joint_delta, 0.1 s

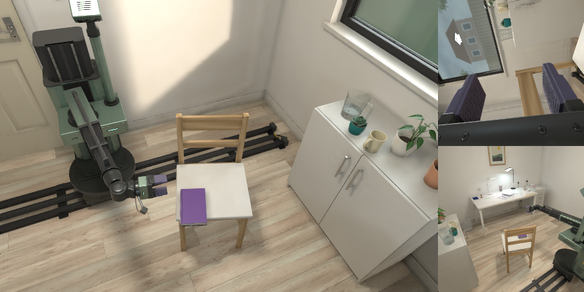R joints -9 131 126 87 -73 1, 727 278 831, 15 99 -6, -1 -6 -100, 75. Torso joints 372. Base. Camera 1471 148 1870, -61 31 -73, 40 92 6

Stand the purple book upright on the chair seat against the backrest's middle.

R500500500511500497500 T472
